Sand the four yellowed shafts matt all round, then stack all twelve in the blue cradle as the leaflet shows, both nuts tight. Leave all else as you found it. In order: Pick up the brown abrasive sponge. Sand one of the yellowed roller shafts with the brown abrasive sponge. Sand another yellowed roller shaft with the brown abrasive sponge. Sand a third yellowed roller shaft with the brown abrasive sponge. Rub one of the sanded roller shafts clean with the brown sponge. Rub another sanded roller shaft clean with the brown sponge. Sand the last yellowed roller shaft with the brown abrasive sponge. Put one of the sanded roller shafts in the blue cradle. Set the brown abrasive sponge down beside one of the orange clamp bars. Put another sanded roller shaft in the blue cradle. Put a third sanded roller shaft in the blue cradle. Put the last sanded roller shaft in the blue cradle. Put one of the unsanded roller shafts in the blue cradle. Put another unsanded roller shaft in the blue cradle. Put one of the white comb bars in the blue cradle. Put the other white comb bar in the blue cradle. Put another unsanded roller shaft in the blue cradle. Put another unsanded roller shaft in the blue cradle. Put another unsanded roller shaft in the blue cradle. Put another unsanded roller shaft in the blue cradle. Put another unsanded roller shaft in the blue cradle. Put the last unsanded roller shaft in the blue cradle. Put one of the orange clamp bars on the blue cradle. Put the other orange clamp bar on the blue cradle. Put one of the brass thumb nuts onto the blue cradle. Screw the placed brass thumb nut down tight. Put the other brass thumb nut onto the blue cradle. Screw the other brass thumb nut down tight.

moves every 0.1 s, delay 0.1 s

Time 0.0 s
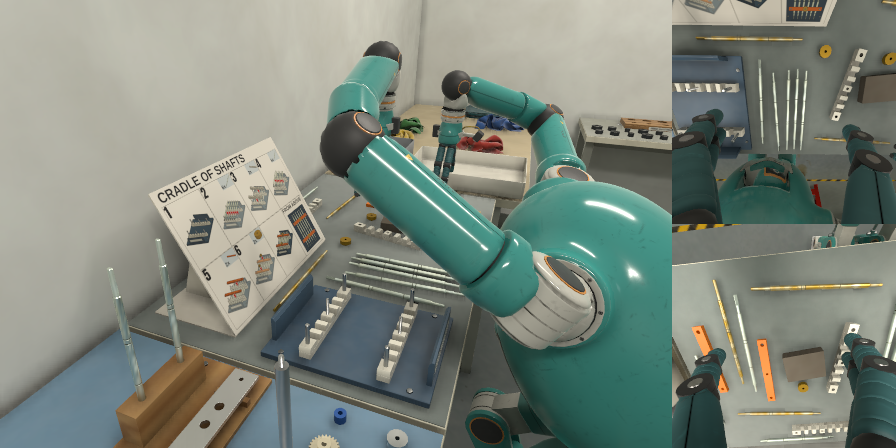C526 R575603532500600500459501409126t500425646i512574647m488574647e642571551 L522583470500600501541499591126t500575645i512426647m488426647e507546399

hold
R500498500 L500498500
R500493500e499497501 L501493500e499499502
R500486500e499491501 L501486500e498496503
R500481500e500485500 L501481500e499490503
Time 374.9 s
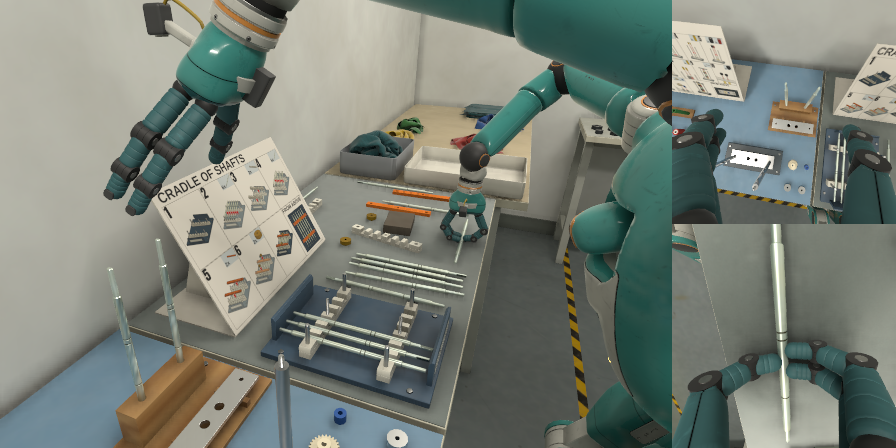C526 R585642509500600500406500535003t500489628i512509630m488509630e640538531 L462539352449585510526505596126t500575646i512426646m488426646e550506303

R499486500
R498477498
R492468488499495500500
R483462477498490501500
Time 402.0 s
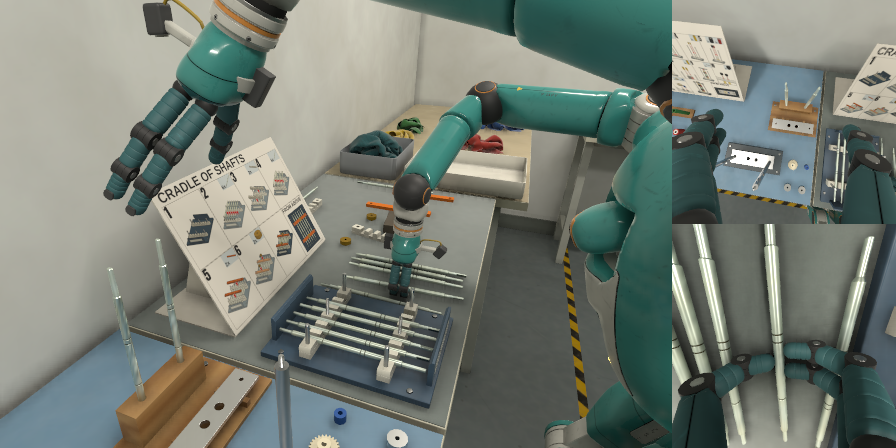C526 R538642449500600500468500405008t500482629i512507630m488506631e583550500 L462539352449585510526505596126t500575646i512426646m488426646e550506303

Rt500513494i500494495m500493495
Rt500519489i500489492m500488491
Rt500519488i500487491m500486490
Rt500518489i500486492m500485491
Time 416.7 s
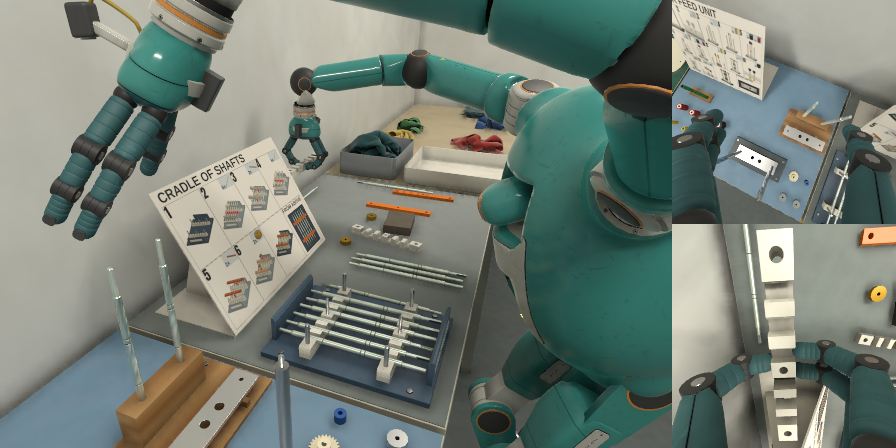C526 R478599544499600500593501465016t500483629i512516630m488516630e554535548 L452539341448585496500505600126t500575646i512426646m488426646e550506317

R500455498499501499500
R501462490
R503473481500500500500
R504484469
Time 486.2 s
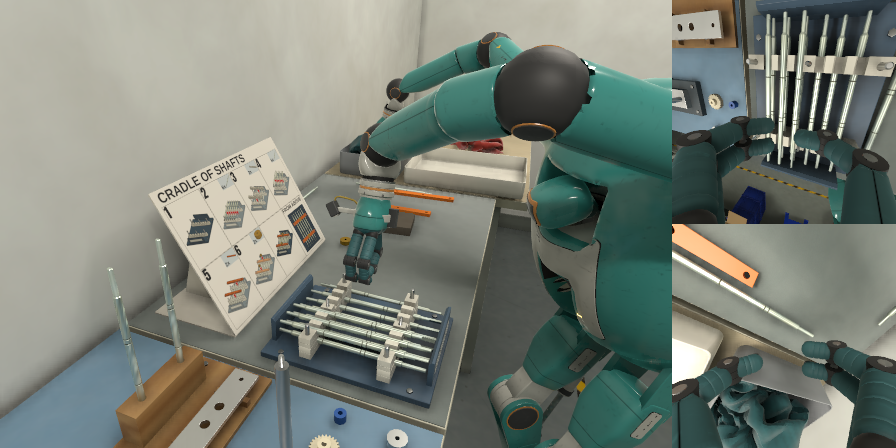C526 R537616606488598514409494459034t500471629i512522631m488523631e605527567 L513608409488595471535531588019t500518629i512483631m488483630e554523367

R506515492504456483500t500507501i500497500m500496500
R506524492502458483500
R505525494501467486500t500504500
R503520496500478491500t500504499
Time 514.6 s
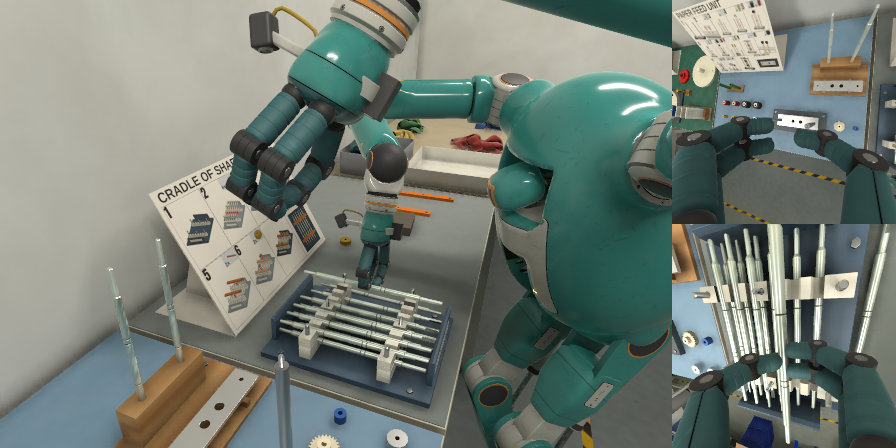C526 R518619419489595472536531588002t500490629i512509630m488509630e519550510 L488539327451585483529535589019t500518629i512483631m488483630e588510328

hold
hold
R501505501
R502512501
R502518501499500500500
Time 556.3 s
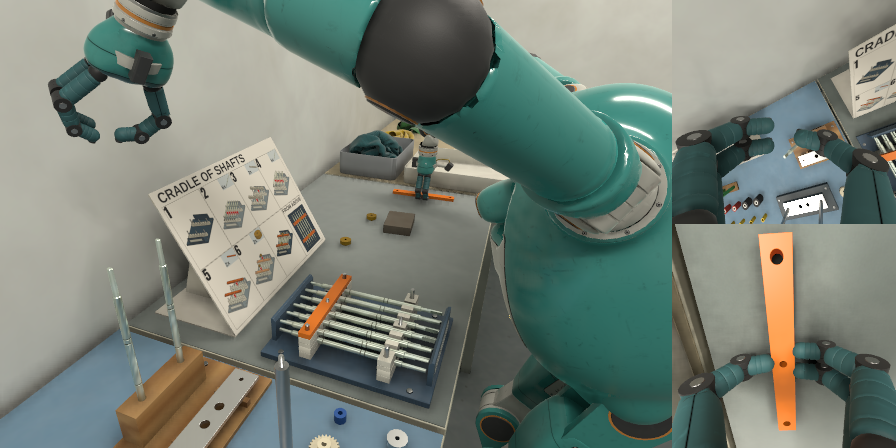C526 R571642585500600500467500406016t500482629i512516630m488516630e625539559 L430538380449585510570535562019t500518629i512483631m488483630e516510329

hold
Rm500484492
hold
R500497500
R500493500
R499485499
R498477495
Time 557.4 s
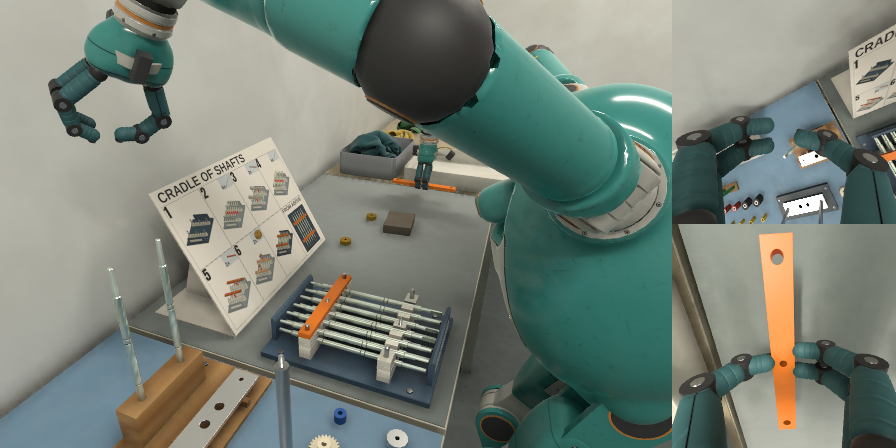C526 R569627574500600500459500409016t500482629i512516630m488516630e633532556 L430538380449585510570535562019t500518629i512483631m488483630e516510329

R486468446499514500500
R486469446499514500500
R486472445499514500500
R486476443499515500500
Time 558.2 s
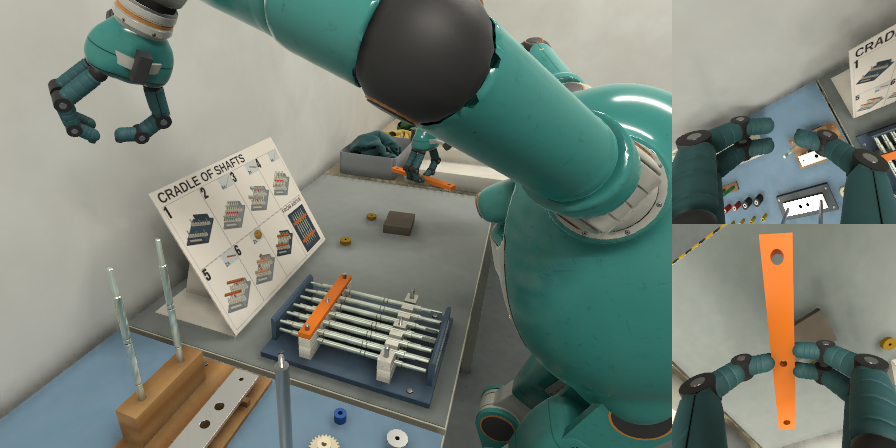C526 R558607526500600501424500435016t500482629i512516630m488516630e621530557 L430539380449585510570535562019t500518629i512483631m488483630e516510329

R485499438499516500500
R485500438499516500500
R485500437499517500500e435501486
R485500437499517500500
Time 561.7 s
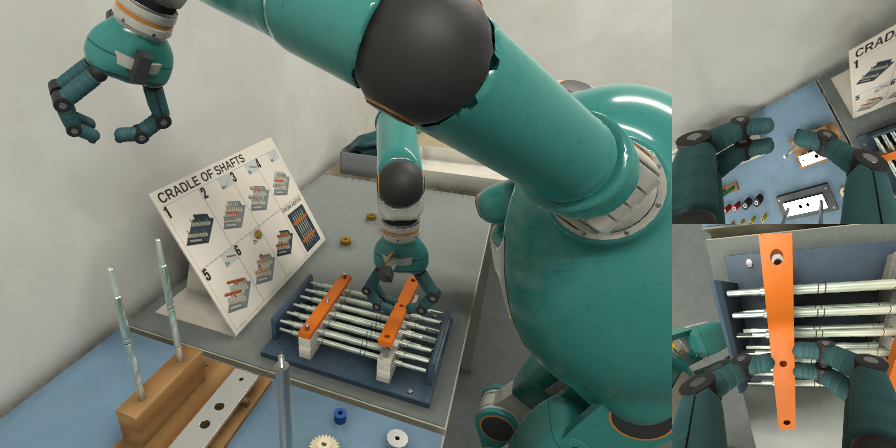C526 R532620404508600497407509537016t500482629i512516630m488516630e537546478 L430538380449585510570535562019t500518629i512483631m488483630e516510329

R500508500t500517490m500484490
R501510500
R500508501
R500506501
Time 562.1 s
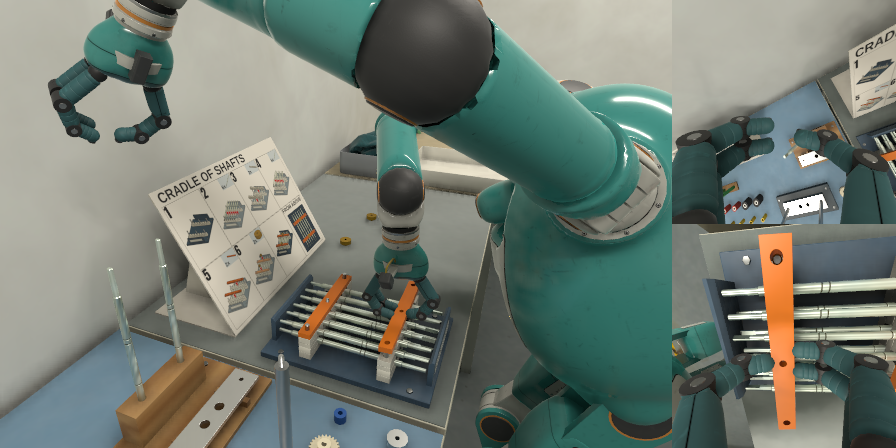C526 R532624404508600498407508537016t500482629i512516630m488515630e537548477 L430539380449585510570535562019t500518629i512483631m488483630e516510329

R500504501
hold
hold
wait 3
R500504500
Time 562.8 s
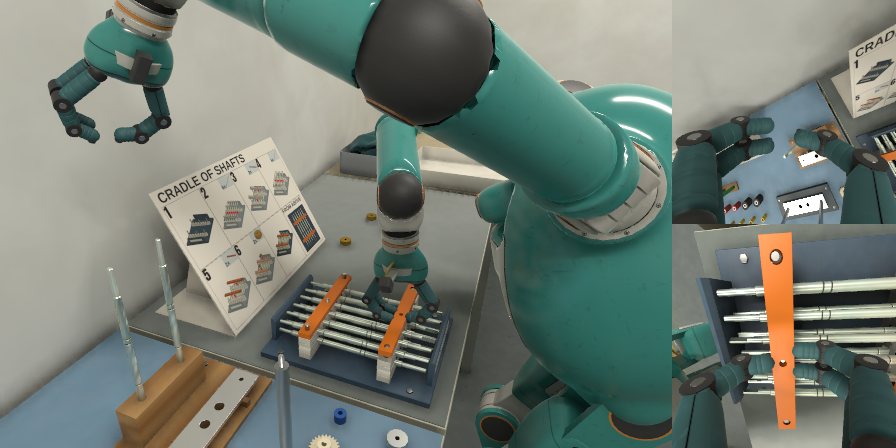C526 R532625404508600498407508537016t500482629i512515630m488515630e537549477 L430539380449585510570535562019t500518629i512483631m488483630e516510329

R500508501
R500507501
R500505501
hold
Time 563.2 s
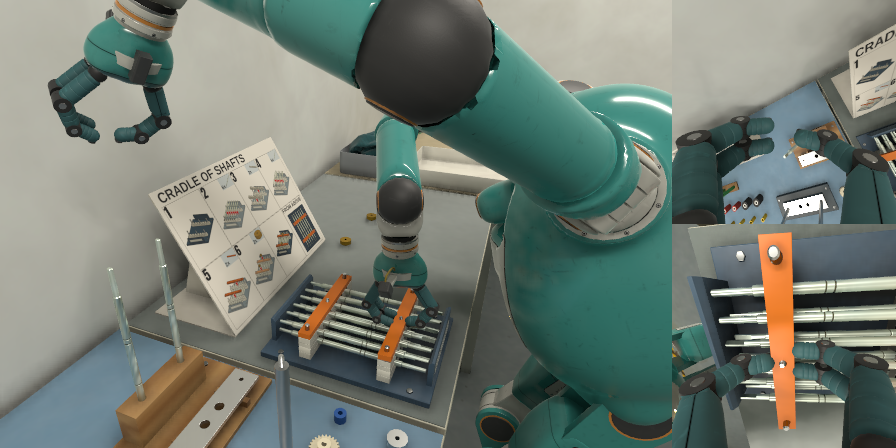C526 R532628404508600498407508537016t500482629i512515630m488515630e537551477 L430539380449585510570535562019t500518629i512483631m488483630e516510329

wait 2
Rt500509496i500492496m500491496
Rt500500501i500499500m500499500
Rt500498500i500501500m500501500
Rt500497499i500503500m500503500
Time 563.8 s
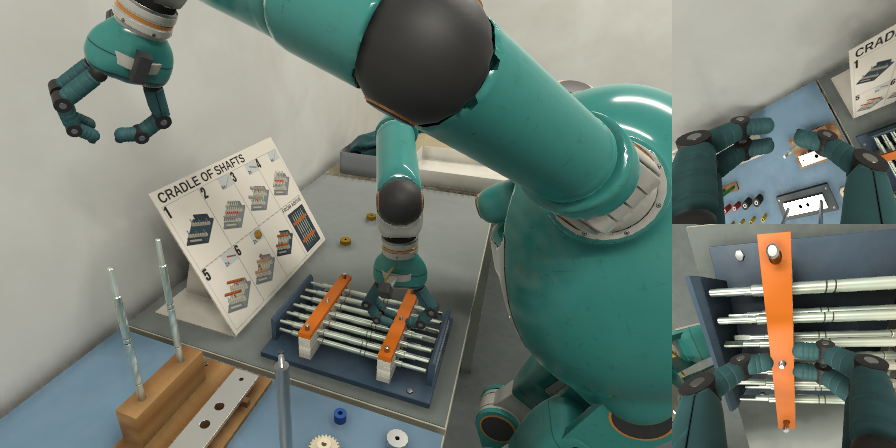C526 R532628404508600498407508537018t500481630i512515630m488515630e537551477 L430539380449585510570535562019t500518629i512483631m488483630e516510329

R500501500t500497499i500504500m500504500
Rt500495500i500507500m500507500
Rt500496500i500507501
Rt500498500i500507501
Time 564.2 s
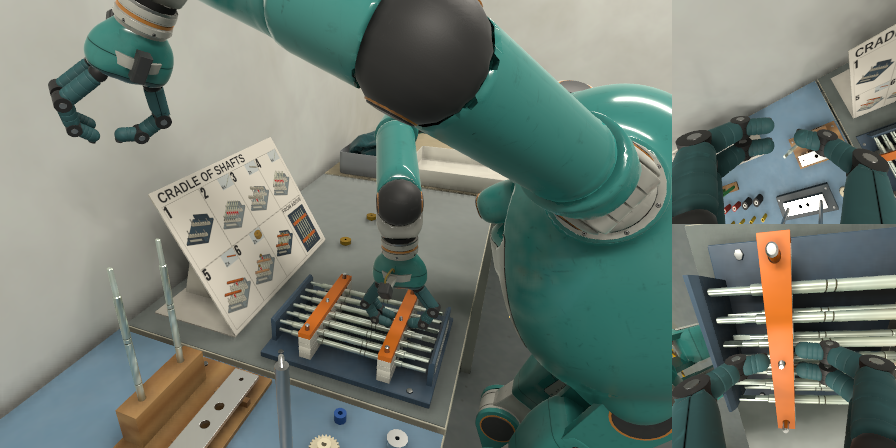C526 R532628404508600498407508537029t500476629i512521630m488521630e537551477 L430538380449585510570535562019t500518629i512483631m488483630e516510329

Ri500505501
Ri500504501
hold
hold
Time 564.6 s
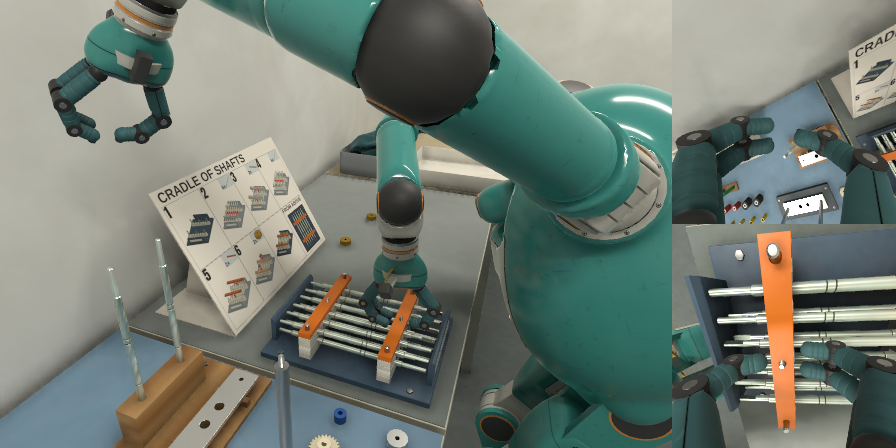C526 R532628404508600498407508537032t500475629i512524630m488523630e537551477 L430538380449585510570535562019t500518629i512483631m488483630e516510329

Ri500502501
Ri500502502
Ri500501502
hold
R500498500i500502502
R500492500
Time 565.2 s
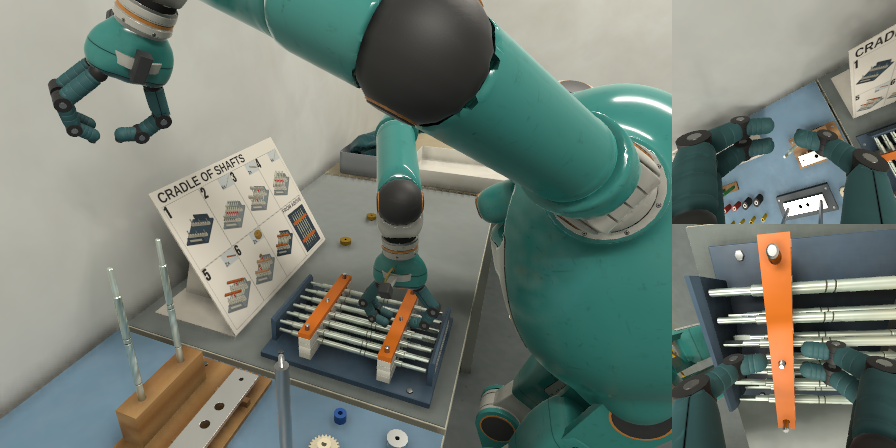C526 R532628404508600498407508537032t500475629i512524631m488523630e537550477 L430538380449585510570535562019t500518629i512483631m488483630e516510329

R500482500i500501500
R500473500i500499499e500481500
R500474500i500498499
R500486499
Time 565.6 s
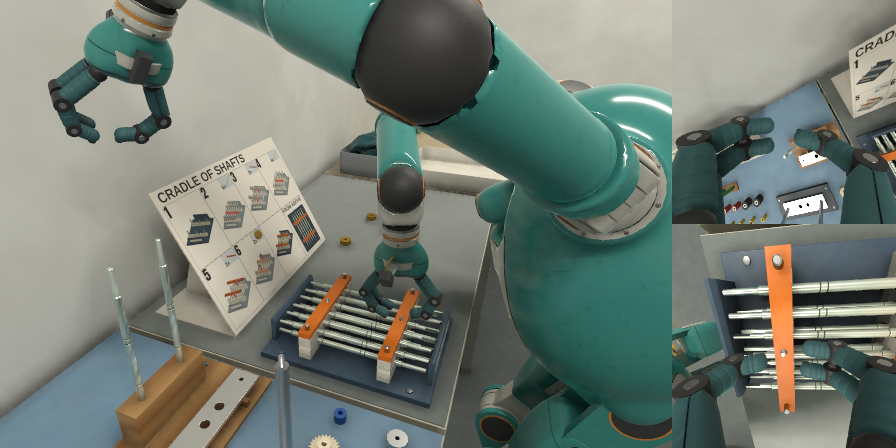C526 R532619404508600498407508537032t500475629i512525631m488523630e537544478 L430539380449585510570535562019t500518629i512483631m488483630e516510329

hold
R500500500
hold
Rt500498502i500501501m500502502
Rt500489510i500510509m500511510
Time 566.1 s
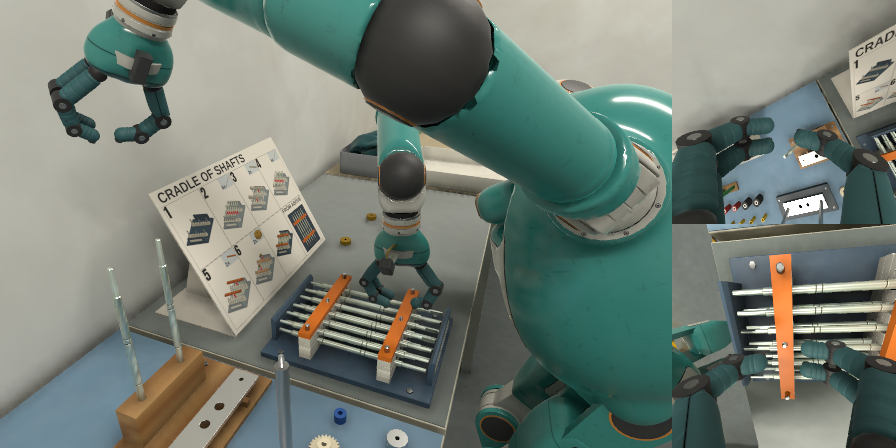C526 R532617404508600498407508537032t500475629i512524631m488523630e537544477 L430538380449585510570535562019t500518629i512483631m488483630e516510329

Rt500474516i500528516m500529517
Rt500459515i500542515m500543515
Rt500463508i500539507m500539507
Rt500474501
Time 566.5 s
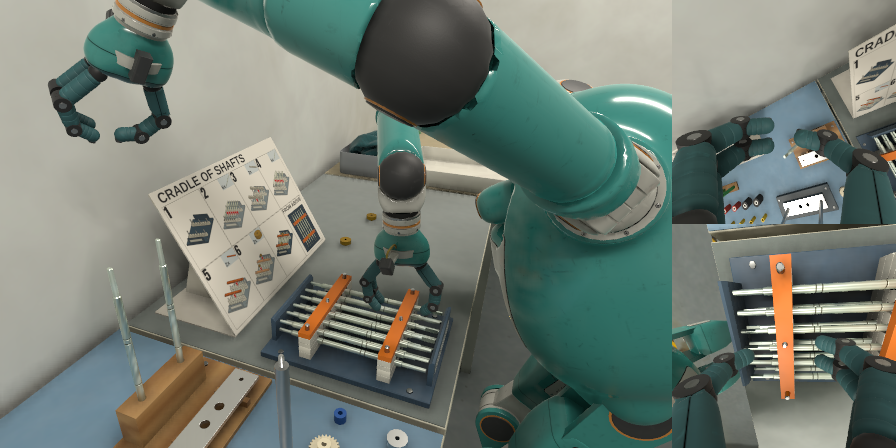C526 R532617404508600498407508537097t500444647i512557648m488558648e537544477 L430538380449585510570535562019t500518629i512483631m488483630e516510329

Rt500488498i500510498m500510498
hold
Rt500498499
R500499503500498500500t500507500i500493500m500493500
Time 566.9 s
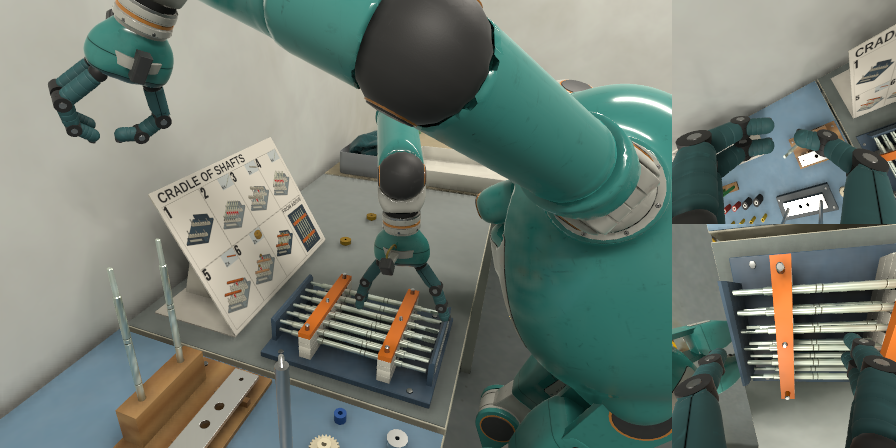C526 R532617404508600498407508537126t500426646i512573647m488574647e537544477 L430538380449585510570535562019t500518629i512483631m488483630e516510329

R498496510500495500500t500512500i500488500m500488500
R495490521500491501500t500512500i500488500m500488500
R492483535499485501500t500509500i500489500m500489500
R491480545499479501500t500507500i500489500m500489500
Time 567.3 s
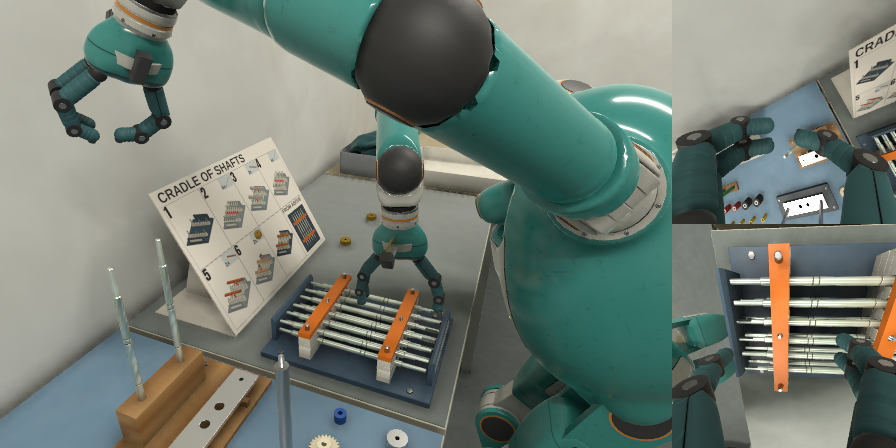C526 R530614410507600499404507527107t500437646i512561647m488562647e538541486 L430539380449585510570535562019t500518629i512483631m488483630e516510329

R490480552499476501500i500488500m500488500
R488484555499475501500t500505500i500489500m500489500
R488489556499475501500t500506500i500489500m500489500
R488495557500474501500t500507499i500488500m500488500e519497545
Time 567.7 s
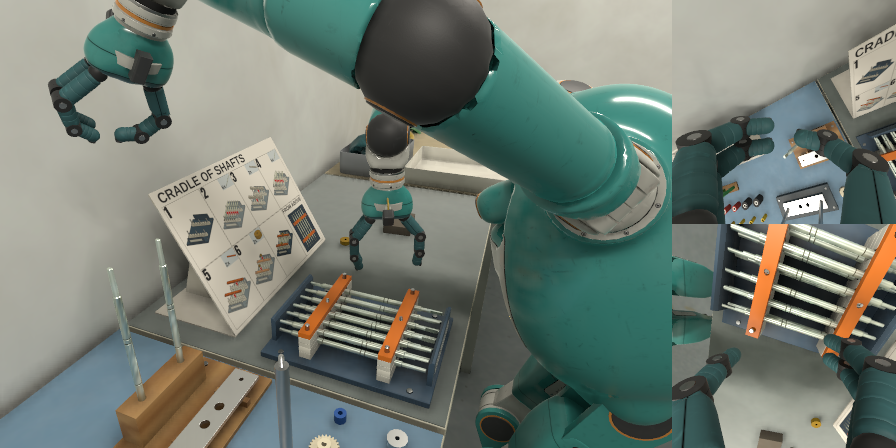C526 R525606433505600499401505491088t500444646i512549647m488549647e544539508 L430538380449585510570535562019t500518629i512483631m488483630e516510329

R488498558500473501500t500508499i500488500m500488500e522498543
R488500559500473501500t500509500i500488500m500488500
R488500559500473501500t500509500i500489500m500489500
R487502558500473501500t500509500i500495500m500495500
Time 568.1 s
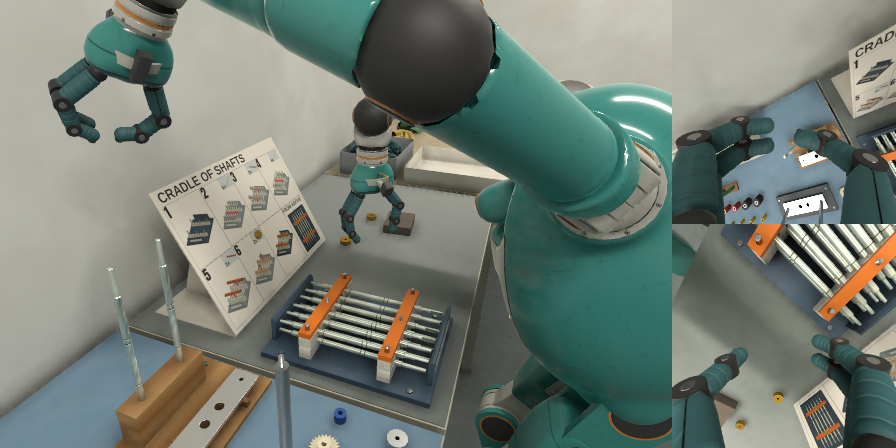C526 R519606458504600499412503453065t500453646i512535647m488535647e554539526 L430538380449585510570535562019t500518629i512483631m488483630e516510329

R487506556500473501500t500509500i500496500m500495500
R488514554501474501500t500512500i500498500
R489522553501476502500t500503499i500496499m500496499
R490527550500478501500t500512497i500488497m500489497e519511518
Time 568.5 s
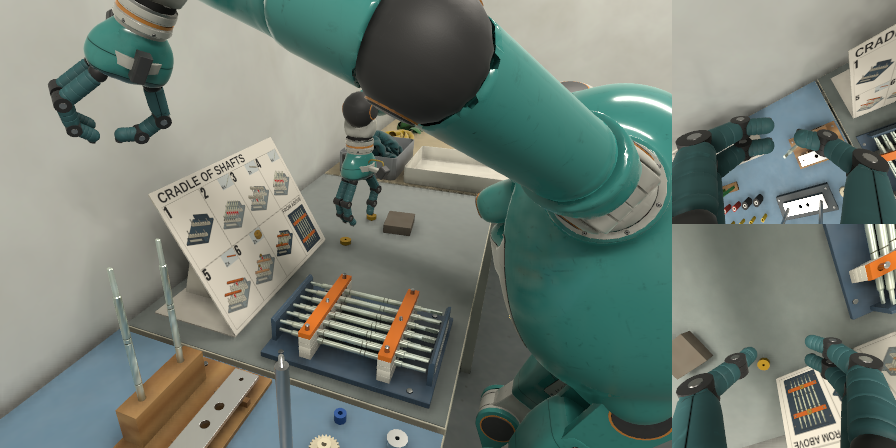C526 R513610482502600500436501423048t500465646i512530647m488530647e564544538 L430539380449585510570535562019t500518629i512483631m488483630e516510329

R491529546501479501500t500504500i500499500m500499500
R492526538501482501500t500510499i500495499m500494499
R495519526501487501500t500499501i500506501m500505501
R497510515500492501500i500504501
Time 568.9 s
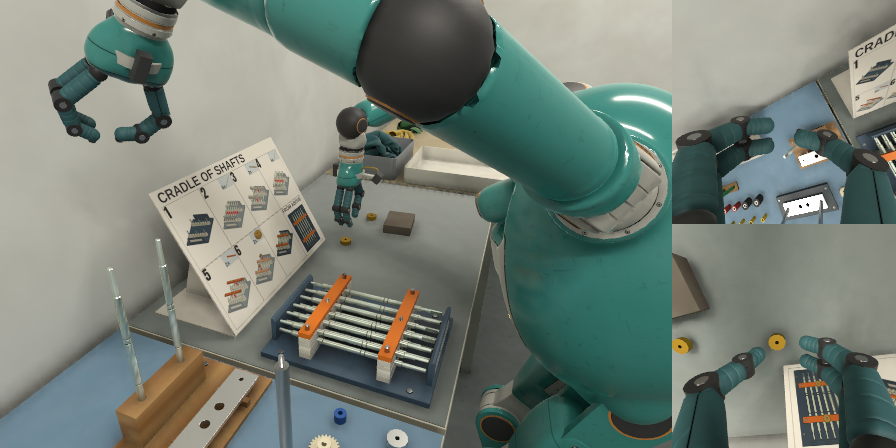C526 R509621500501600500460500408035t500473644i512525646m488524646e569548543 L430539380449585510570535562019t500518629i512483631m488483630e516510329

R499504506t500497501m500505501
hold
hold
hold
hold
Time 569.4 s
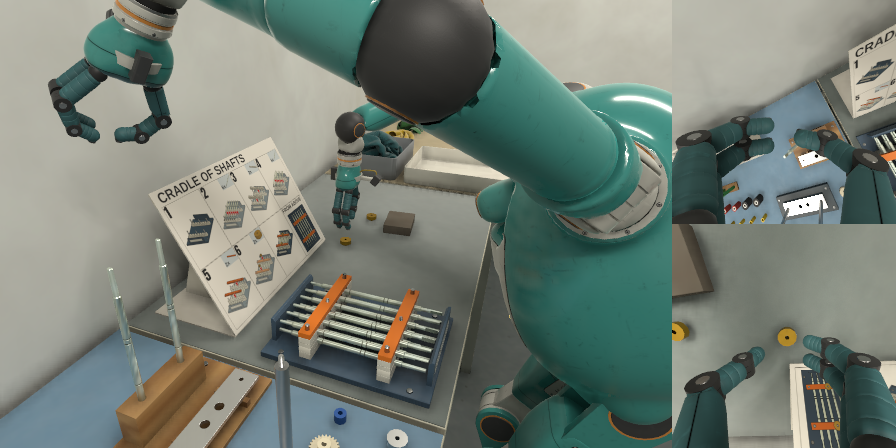C526 R509623502500600500464500407042t500470645i512529647m488529647e570549543 L430538380449585510570535562019t500518629i512483631m488483630e516510329

R500504499
R499509499
R499518499
R498524499
R498525499
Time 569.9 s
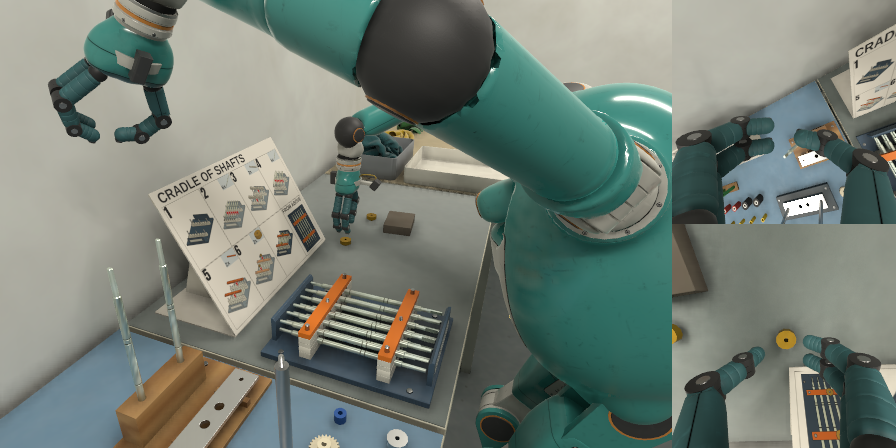C526 R509627502500600500464500407042t500470645i512529647m488529647e569551543 L430538380449585510570535562019t500518629i512483631m488483630e516510329

R499521499
R499515500
R500510500
hold
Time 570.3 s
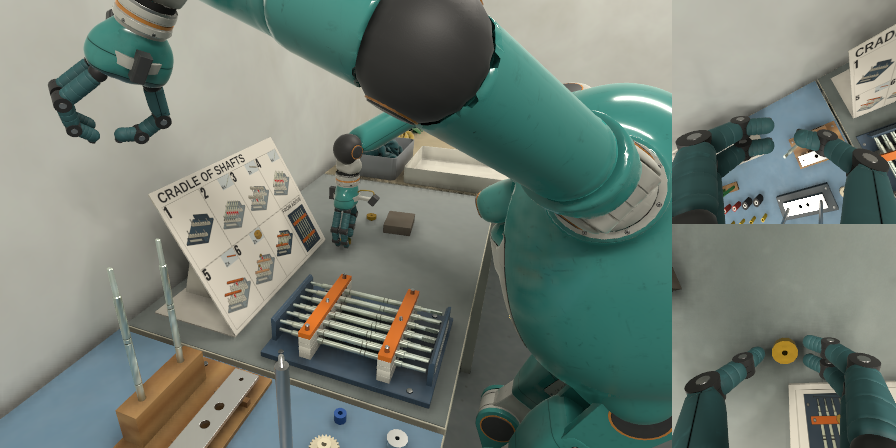C526 R508637502500600499464500407042t500470645i512529647m488529647e568557541 L430538380449585510570535562019t500518629i512483631m488483630e516510329

R500501500501500500500
R500501500t500504500i500496500m500496500
Rt500512500i500488500m500488500
Rm500488500
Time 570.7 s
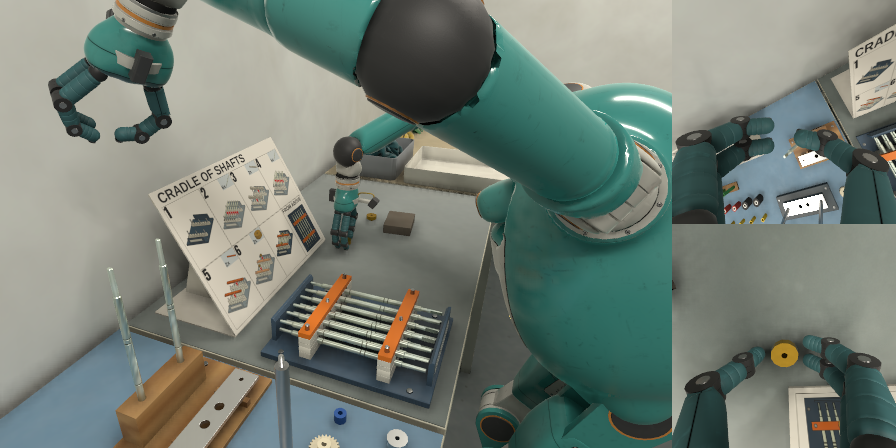C526 R508637501500600500464500407039t500472645i512528647m488528647e568557541 L430538380449585510570535562019t500518629i512483631m488483630e516510329

Rt500505500i500495500m500496500
Rt500508497i500493498m500493498
Rt500520491i500486494m500485494
Rt500530485i500477491m500476490
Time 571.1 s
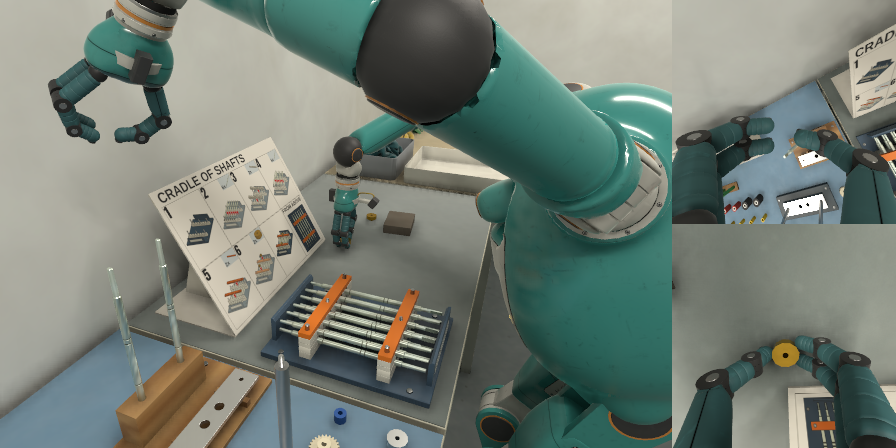C526 R508637501500600500464500407022t500480645i512520646m488520646e568557541 L430539380449585510570535562019t500518629i512483631m488483630e516510329

Rt500529484i500477490m500475489
Rt500529484i500476490m500474489
Rt500528485
hold
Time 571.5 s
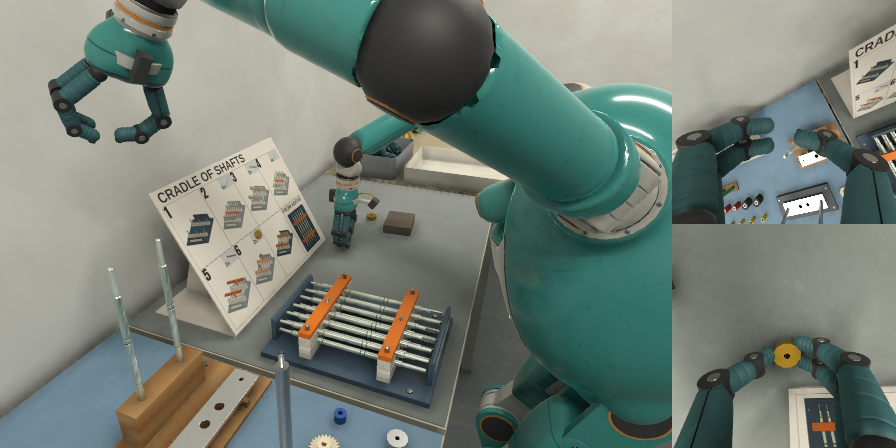C526 R508637502500600500464500407019t500483644i512519646m488519646e568557541 L430538380449585510570535562019t500518629i512483631m488483630e516510329

hold
R500498500
R500493500e500493501
R500484499e501488502
R499475496500497500500e501486502
R498465484500486500500e496483497
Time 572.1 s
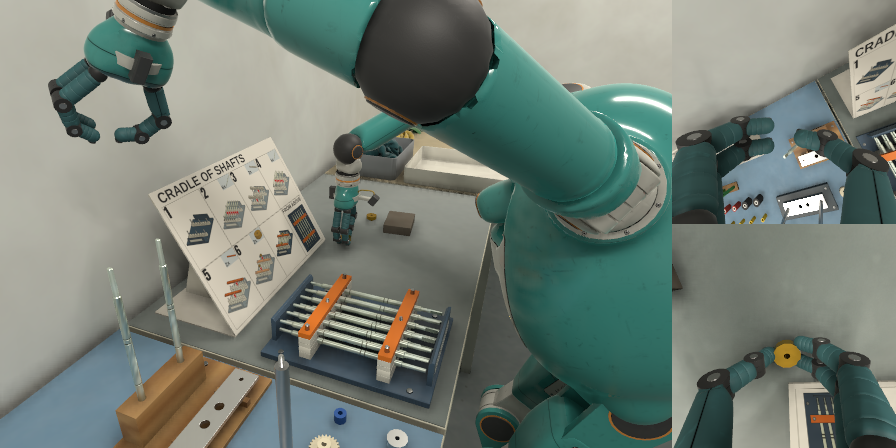C526 R508634501500600500464500407019t500483644i512519646m488519646e568555542 L430539380449585510570535562019t500518629i512483631m488483630e516510329

R496459471500475500500e489480491
R494456461500467500500e483479485
R494460457500462499500e480482480
R494466454500459499500e478486476
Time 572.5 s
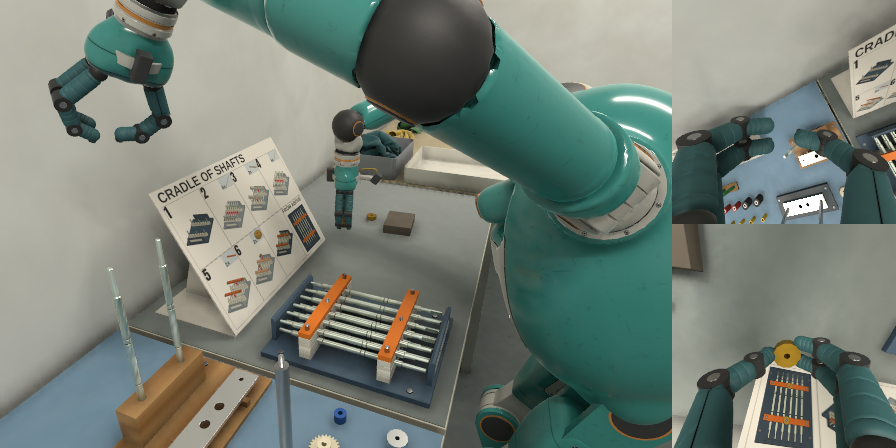C526 R507615488500600500504500400019t500483644i512519646m488519646e561545536 L430539380449585510570535562019t500518629i512483631m488483630e516510329

R494475452500458499500e476490473
R494488450500457499500e475497470
R493495450500456500500e476501468
R493498450500455500500e477502465
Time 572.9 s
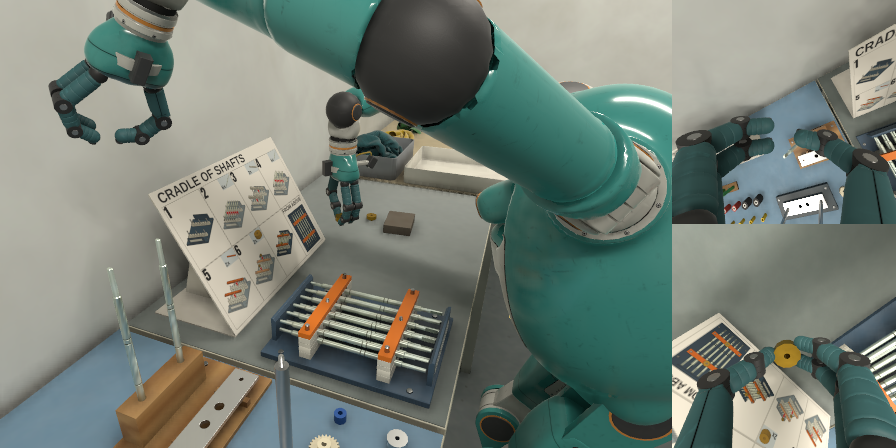C526 R505607470501600500557500418019t500483644i512519646m488519646e554542527 L430539380449585510570535562019t500518629i512483631m488483630e516510329

R494501449500455500500e478503463
R494500449500455500500
R494502449500454500500
R493507450500454500500
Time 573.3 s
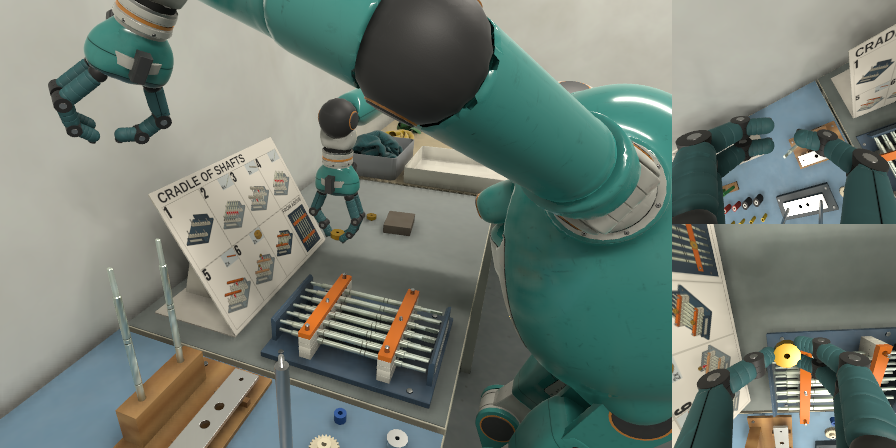C526 R502606448501600500596500471019t500483644i512519646m488519646e544543510 L430539380449585510570535562019t500518629i512483631m488483630e516510329

R493512450500455501500
R494516451500456501500e490509455
R495518455500459500500e494508457
R496514467500469500500
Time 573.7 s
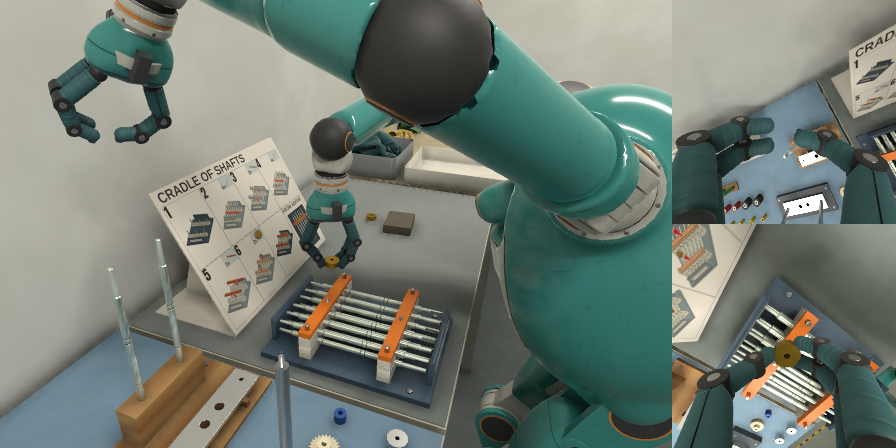C526 R500612424500600500589499545019t500483644i512519646m488519646e538548486 L430538380449585510570535562019t500518629i512483631m488483630e516510329

R498510479500481501500
R499504491500491501500
R500501498
hold
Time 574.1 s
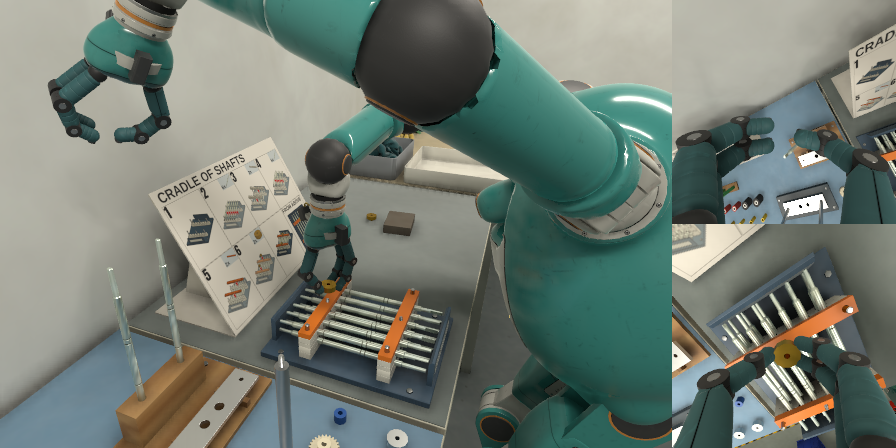C526 R499616416500600500575500566019t500483644i512519646m488519646e537550480 L430539380449585510570535562019t500518629i512483631m488483630e516510329

hold
hold
R499505500
R498509501
R499510501
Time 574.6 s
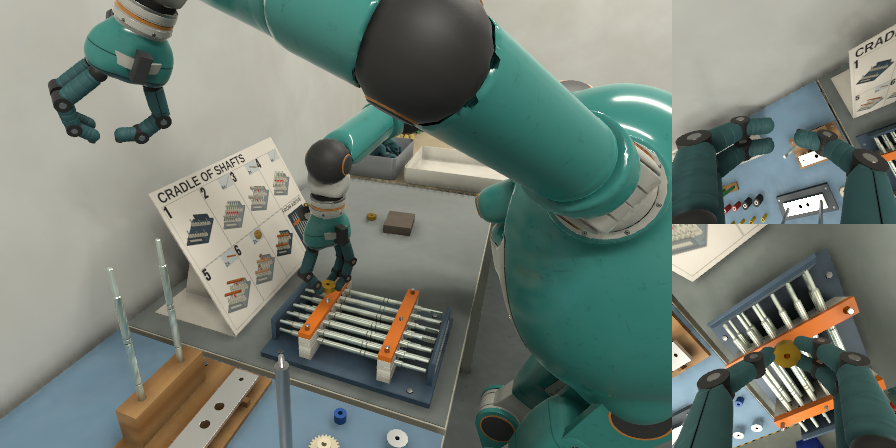C526 R499617416500600500575500566019t500483644i512519646m488519646e537551480 L430538380449585510570535562019t500518629i512483631m488483630e516510329

R499507500
R500505499
hold
R501502500
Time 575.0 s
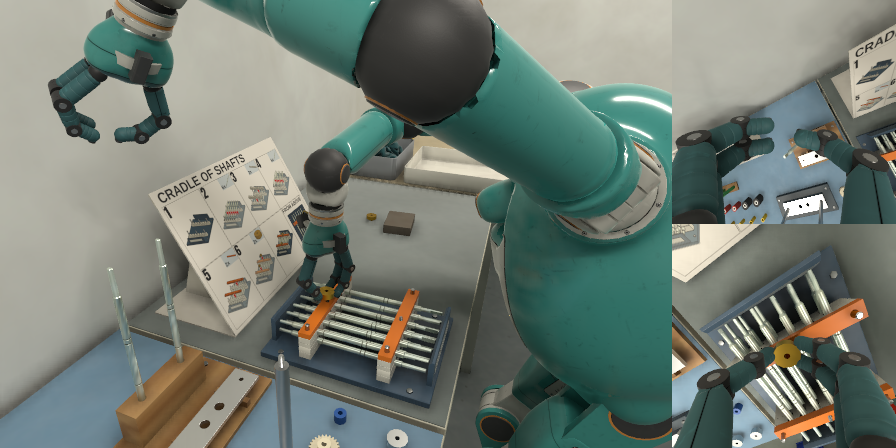C526 R498620416500600500575500566019t500483644i512519646m488519646e537553480 L430538380449585510570535562019t500518629i512483631m488483630e516510329

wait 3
Rt500527486i500475489m500473488
hold
hold
R500501501500523500500
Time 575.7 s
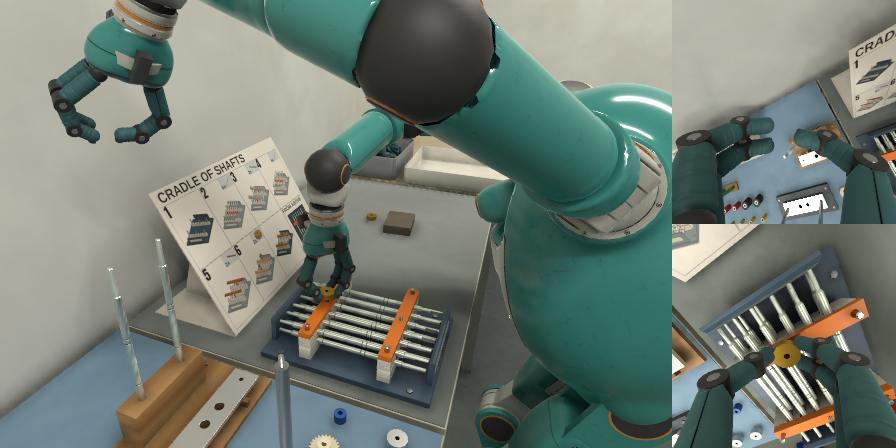C526 R498620416500600500575500566019t500483644i512519646m488519646e537553480 L430539380449585510570535562019t500518629i512483631m488483630e516510329

R499502501499547500500
R499502502499557500500e500499501
R499502502499558501500
R500502502500558501500
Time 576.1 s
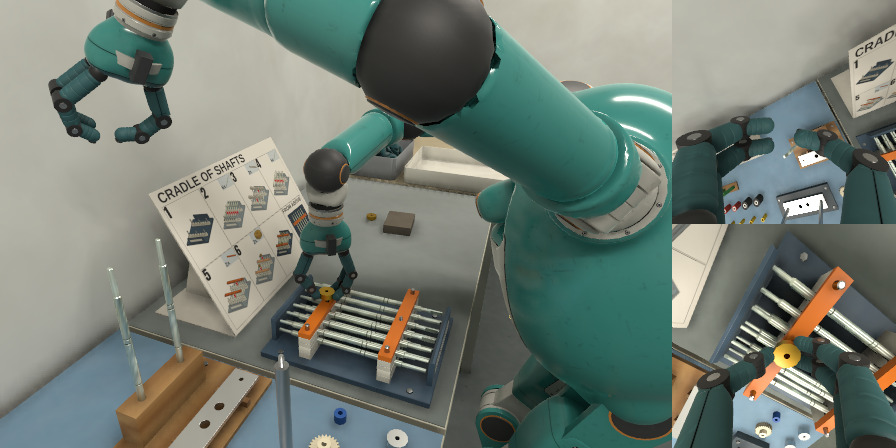C526 R498620417500600500600500506019t500483644i512519646m488519646e537552480 L430538380449585510570535562019t500518629i512483631m488483630e516510329

R500502502499558500500e500500502
R501502502499558500500
R501502502499558500500
R501502502500558500500e500500502
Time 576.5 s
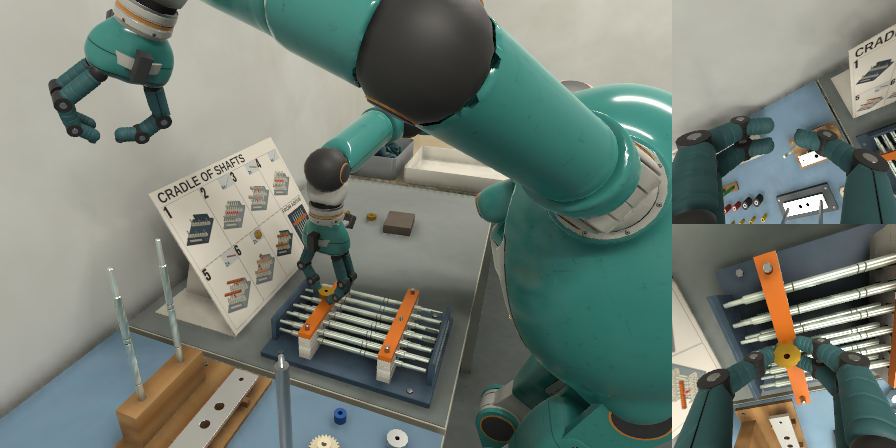C526 R498620417500600500570500429019t500483644i512518646m488519646e537553481 L430539380449585510570535562019t500518629i512483631m488483630e516510329

R501502502500558500500
R502502501500559501500
R502502501500558501500e500499502
R502502501499558500500
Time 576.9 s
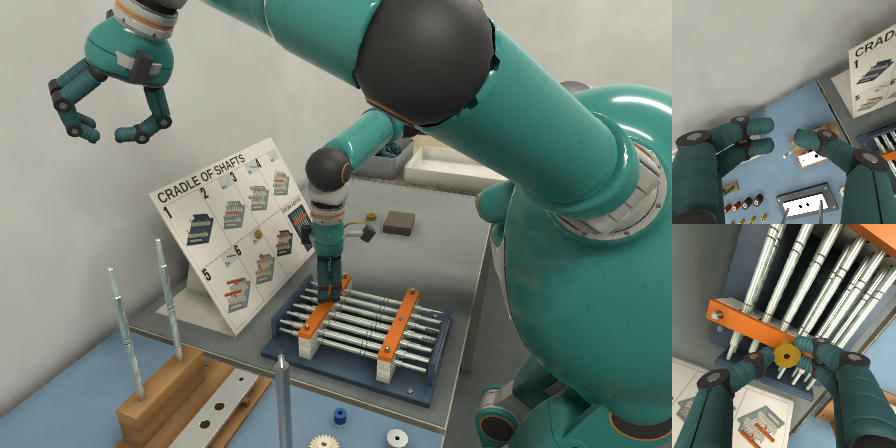C526 R499620418500600500502500400019t500483644i512518646m488519646e537553482 L430538380449585510570535562019t500518629i512483631m488483630e516510329

R501502500499558500500
R501502500500558500500e501499499
R501502499500558500500
R501502499499558501500
